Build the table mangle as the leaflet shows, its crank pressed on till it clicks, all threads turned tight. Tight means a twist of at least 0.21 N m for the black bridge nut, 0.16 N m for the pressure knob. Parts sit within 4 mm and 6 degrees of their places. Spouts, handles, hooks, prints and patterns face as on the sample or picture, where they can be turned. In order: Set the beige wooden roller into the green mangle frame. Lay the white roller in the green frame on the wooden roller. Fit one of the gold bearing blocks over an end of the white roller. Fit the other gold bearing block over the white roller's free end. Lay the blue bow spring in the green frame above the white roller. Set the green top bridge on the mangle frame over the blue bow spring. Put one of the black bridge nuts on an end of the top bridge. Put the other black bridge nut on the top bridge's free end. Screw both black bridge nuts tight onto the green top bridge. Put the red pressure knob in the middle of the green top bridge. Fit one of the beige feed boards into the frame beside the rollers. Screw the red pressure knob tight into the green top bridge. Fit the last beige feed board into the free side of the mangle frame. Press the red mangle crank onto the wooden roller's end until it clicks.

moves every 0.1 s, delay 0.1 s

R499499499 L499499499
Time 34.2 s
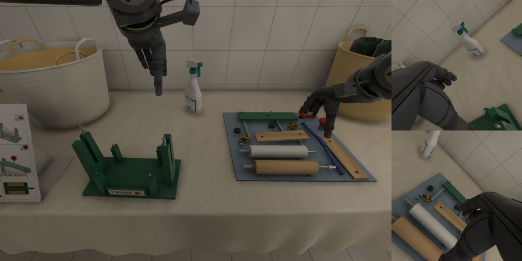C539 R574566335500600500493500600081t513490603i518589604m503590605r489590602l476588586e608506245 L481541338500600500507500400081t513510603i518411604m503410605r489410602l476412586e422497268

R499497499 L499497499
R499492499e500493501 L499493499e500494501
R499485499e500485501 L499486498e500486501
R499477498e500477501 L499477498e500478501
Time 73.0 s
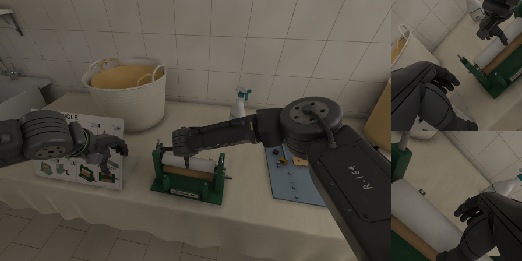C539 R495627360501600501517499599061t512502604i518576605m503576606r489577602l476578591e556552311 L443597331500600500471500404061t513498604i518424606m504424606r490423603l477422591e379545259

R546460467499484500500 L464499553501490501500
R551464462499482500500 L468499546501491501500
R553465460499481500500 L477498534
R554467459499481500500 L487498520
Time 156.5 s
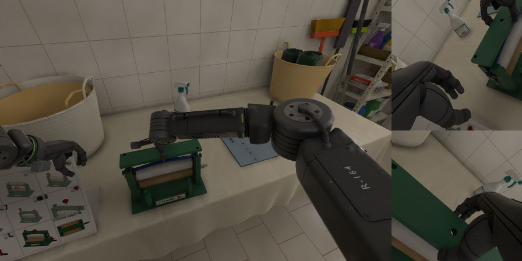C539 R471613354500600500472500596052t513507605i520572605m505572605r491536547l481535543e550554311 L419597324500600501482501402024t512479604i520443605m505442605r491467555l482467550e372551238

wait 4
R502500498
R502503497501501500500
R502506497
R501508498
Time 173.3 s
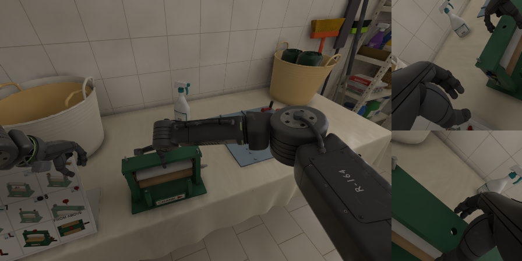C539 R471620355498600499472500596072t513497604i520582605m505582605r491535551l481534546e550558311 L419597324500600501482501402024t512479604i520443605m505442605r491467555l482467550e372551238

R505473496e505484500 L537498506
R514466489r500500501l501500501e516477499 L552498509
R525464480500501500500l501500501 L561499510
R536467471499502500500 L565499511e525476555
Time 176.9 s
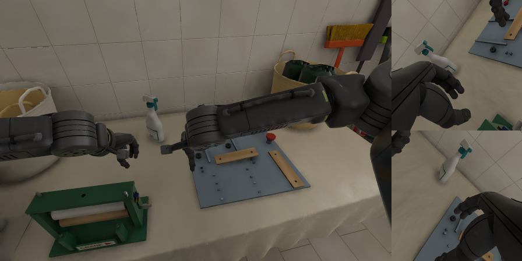C540 R495597333499600499476501597071t513498604i520581605m505581605r491534555l482534549e575534303 L453596330500600500483500401024t512479604i520443605m505442605r491467555l482467550e385537267

B511473507
B515463509
R507501502 B519454511
B523447513
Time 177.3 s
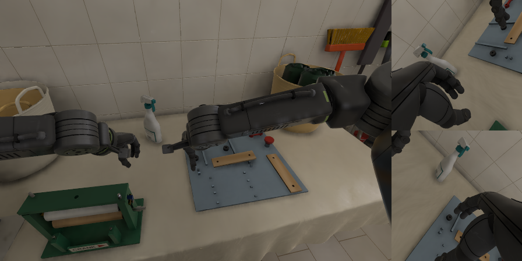C539 R497597334499600499476501597071t513498604i520581605m505581605r491534555l482534549e578534304 L455596331501600500483500402024t512479604i520443605m505442605r491467555l482467550e388537270

B525443515
B525440516
B525439515
B526439515
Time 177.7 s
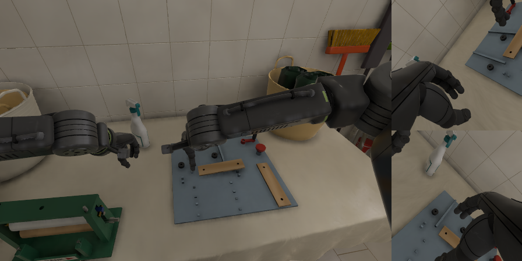C539 R496597334499600499476501597071t513498604i520581605m505581605r491534555l482534549e576534304 L454596331501600500483500401024t512479604i520443605m505442605r491467555l482467550e386537268

B525442515
B523447514
B520453512
B516460510
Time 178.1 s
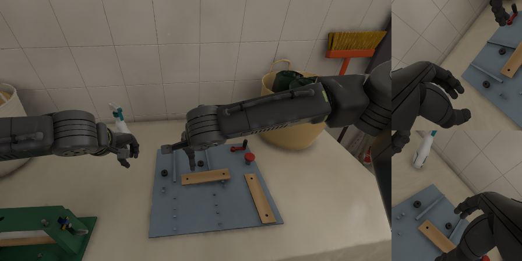C539 R495597334498600499476501597071t513498604i520581605m505581605r491534555l482534549e575534303 L454596331500600500483500401024t512479604i520443605m505442605r491467555l482467550e385537268

B512469508
B509480505
B505490502
hold
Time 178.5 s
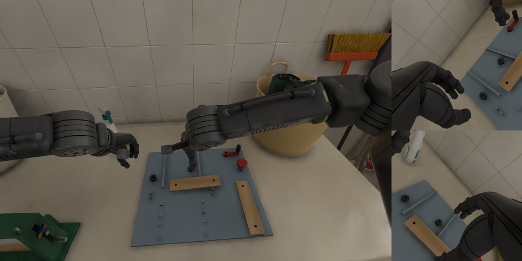C539 R495597334498600499476501597071t513498604i520581605m505581605r491534555l482534549e574534303 L453596330500600500483500401024t512479604i520443605m505442605r491467555l482467550e385537268

hold
hold
hold
hold
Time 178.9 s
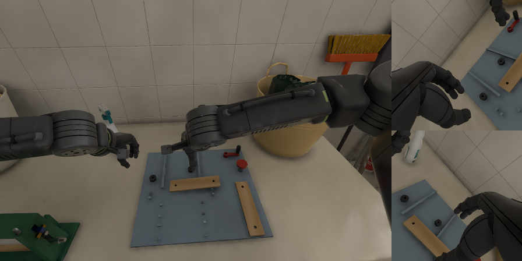C539 R496597334499600499476501597071t513498604i520581605m505581605r491534555l482534549e576534304 L454596331501600500483501401024t512479604i520443605m505442605r491467555l482467550e387537268

hold
hold
hold
R500509509500501500500t500502500m500499500l501499501 L500512508t500501500i500499500m500499500
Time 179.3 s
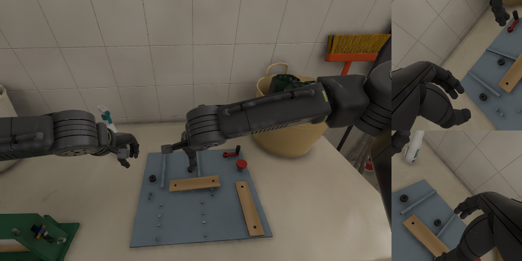C539 R496597334499600499476501597071t513498604i520581605m505581605r491534555l482534549e576534304 L454596331500600500483500401024t512479604i520443605m505442605r491467555l482467550e386537268

R500520520500502500500t500508500i500494500m500494500 L501526519t500507500i500493500m500493500
R500533533500503500500t500513500i500489500m500488500 L501541531t500508500i500492500m500492500
R500540540501504500500t500513500i500489500m500488500 L500549538500499500500
R500544544501504500500t500505500i500491500m500495500e483528511 L500554541e521524531
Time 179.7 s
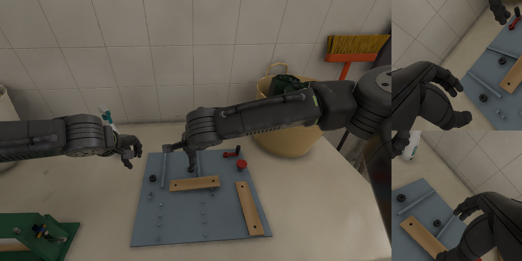C539 R495602340499600499478501598057t513505604i520575606m505575605r491534555l482533550e574538306 L454603336501600500483500402034t512484604i520437605m505437605r491467555l482467550e388540273

R500545544501504499500t500504500m500495500 L500556541e523526531
R500545544501504499500t500503500i500499500m500498500 L500557540e525528530
R500546544501504500500t501514498i499495499m500492498r500500498l500500498 L500558538e527533529
R500547544502504500500t500502500i500498500m500498500r501500500l500500499 L500561533501499501500e527537526
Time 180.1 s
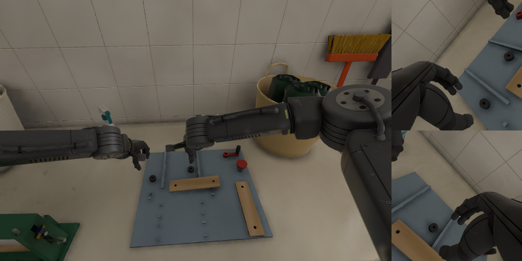C539 R495617354500600499482501598042t513512604i520566606m505567606r491534555l482533550e568547309 L454621350501600499484499401040t512487604i520434605m505434605r491467555l482467550e395548282

R500549542502504500500t500497500i500499500m500501500r500500501l500500501e482525503 L500562526e526539522
R500552536502504500500i500502500m500503501r500500501l500500501e471541503 L500558517e523537516
R500554528m500501500 L500549509
R500551517 L500532503
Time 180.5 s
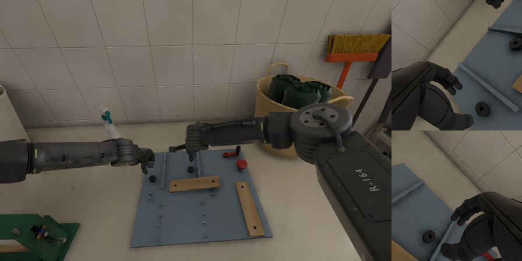C539 R495633368500600499487501599038t513514604i520565605m505566605r492534556l482533550e559558310 L454641359500600499484499401040t512487604i520434605m505434605r491467555l482467550e404560289

R501544508501501500500 L501516500
R501528503
R501515500
hold
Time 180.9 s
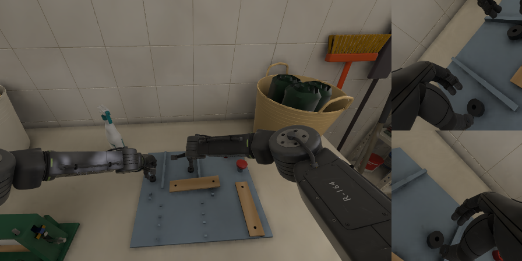C539 R495649373500600500488500599040t513513604i520566605m505566605r492534556l482533550e553571310 L454650361500600500484500401040t512487604i520434605m505434605r491467555l482467550e406565291

hold
R500499499
hold
hold
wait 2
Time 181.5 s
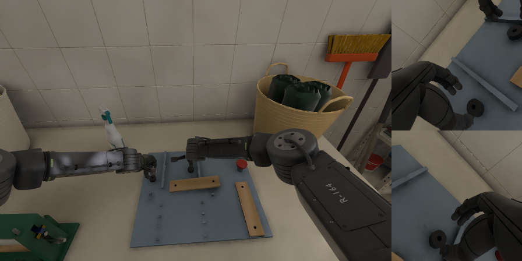C539 R495650373500600500488500599040t513513604i520566605m505566605r492534556l482533550e553571310 L454650361500600500484500401040t512487604i520434605m505434605r491467555l482467550e406565291

R500499499
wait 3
R501509498500501500500 L500509500
R502518498500502500500 L499518501500501500500
R502524498 L499525501
R502525498 L499525500
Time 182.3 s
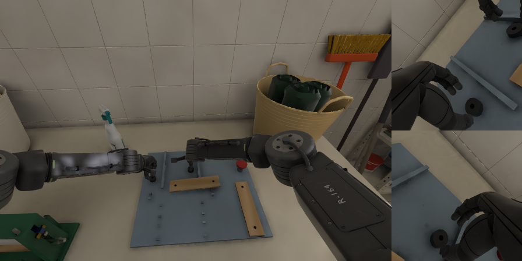C539 R495652373500600500489500599040t513513604i520566605m505566605r492534556l482533550e552573310 L454652361500600500484500401040t512487604i520434605m505434605r491467555l482467550e407567291

R501521498e488513497 L500521499
R501516498e490510497 L500516498
R501509498 L501510498
R501504499
